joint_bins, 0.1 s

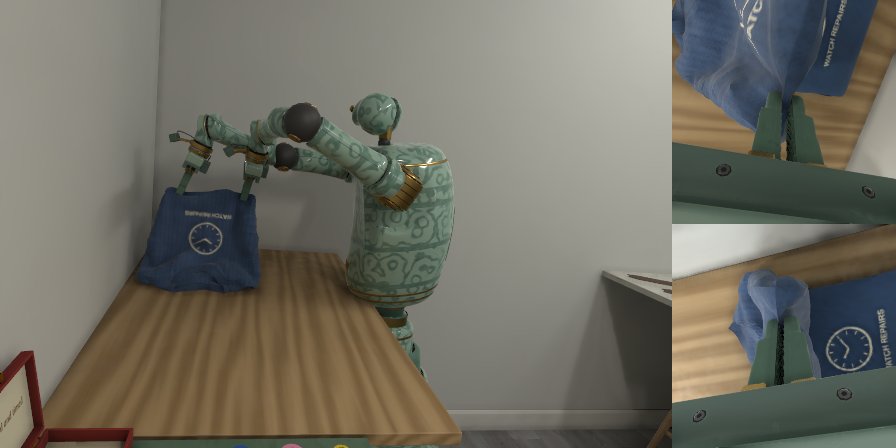R joints 100 -8 -62 39 91 -111 -108, 681 0 1070, 36 3 -93, 8 -100 0, 3. L joints 128 18 -107 100 127 -72 104, 494 -11 1071, 21 -27 -94, 8 -95 29, 7. Torso joints 289. Base. Camera 390 1575 1319, -11 -97 -19, -99 9 11

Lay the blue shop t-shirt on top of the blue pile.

126 132 128 137 130 124 134 0 129 127 128 129 128 128 130 10 128 128 128 128
